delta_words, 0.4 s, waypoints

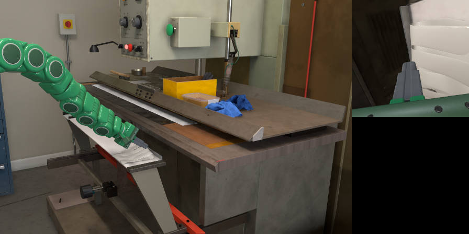R -131 494 1403, 68 59 43, -50 81 -31, 0. Camera 1295, 0 25 97, 100 -1 0

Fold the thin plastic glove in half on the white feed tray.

R right 2 down 7 tipaway 0
